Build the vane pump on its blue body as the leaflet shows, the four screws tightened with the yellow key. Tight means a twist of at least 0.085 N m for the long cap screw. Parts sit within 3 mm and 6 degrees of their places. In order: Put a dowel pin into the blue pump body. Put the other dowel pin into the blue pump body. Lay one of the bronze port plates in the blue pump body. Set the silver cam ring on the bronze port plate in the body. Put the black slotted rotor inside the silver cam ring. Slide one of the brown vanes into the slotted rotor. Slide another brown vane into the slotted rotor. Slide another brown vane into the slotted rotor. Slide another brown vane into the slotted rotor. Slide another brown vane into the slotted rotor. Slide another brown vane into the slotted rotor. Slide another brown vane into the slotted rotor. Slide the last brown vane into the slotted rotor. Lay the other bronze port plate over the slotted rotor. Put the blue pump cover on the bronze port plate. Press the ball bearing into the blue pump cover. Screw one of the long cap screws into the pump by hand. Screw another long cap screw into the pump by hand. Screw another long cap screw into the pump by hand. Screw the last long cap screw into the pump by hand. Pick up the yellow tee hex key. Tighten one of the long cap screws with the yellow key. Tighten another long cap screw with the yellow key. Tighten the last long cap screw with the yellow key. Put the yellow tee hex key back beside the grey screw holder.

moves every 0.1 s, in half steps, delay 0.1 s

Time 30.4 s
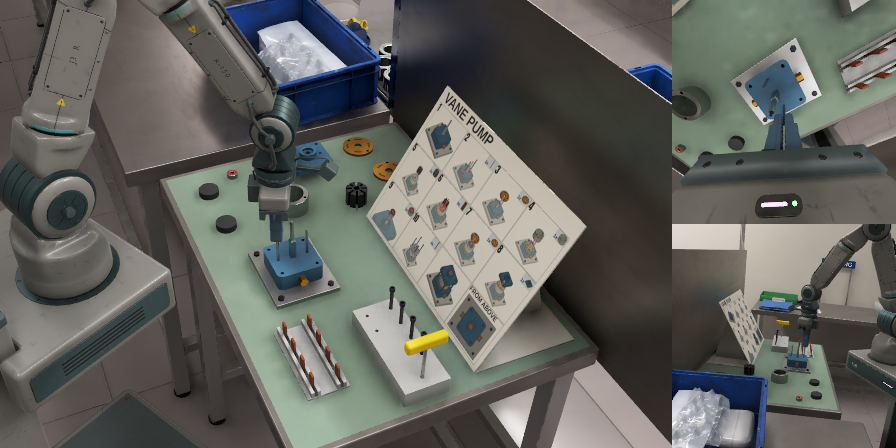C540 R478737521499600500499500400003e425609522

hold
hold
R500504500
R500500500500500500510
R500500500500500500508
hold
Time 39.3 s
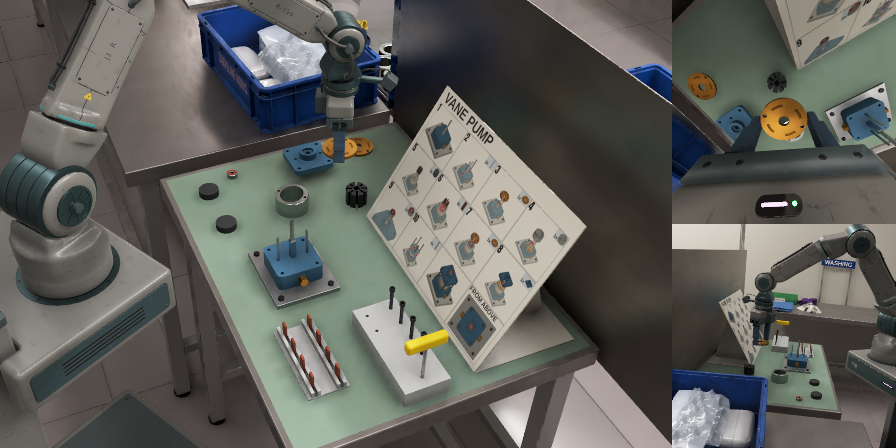C540 R503726567501600500490500401065e429620544

R458496400500544500500
R458498400498542501500
R456500401498542501500
R457500403499542503500
R461500412501538502500
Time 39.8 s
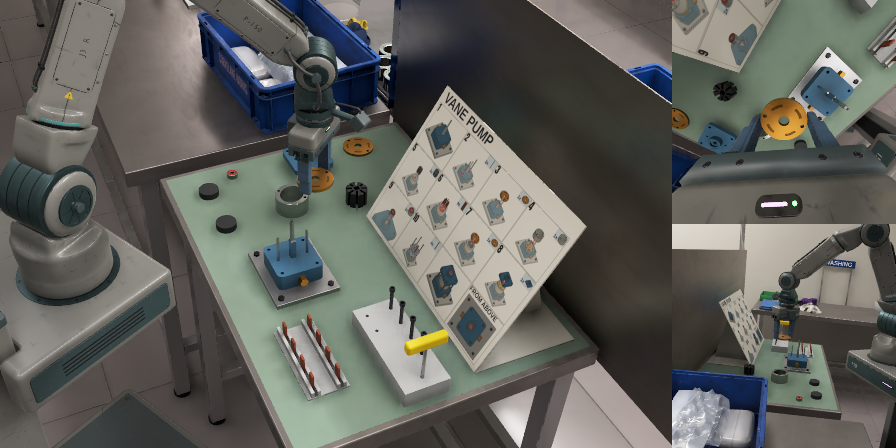C540 R493725543501600500455500411065e423613535

R470502426500532500500
R476504445498524501500
R483504462498516501500
R491506475498508501500
R495508485500504500500
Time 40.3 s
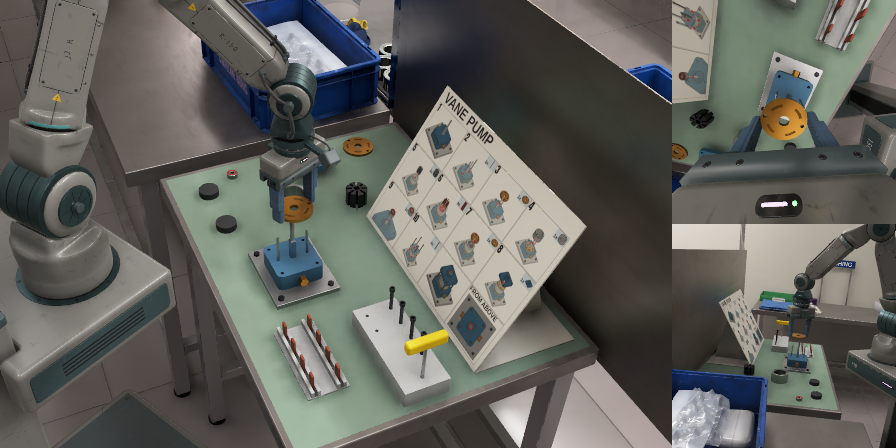C540 R485726526500600500433500426065e420609527

R497508493
R498508496
hold
hold
hold
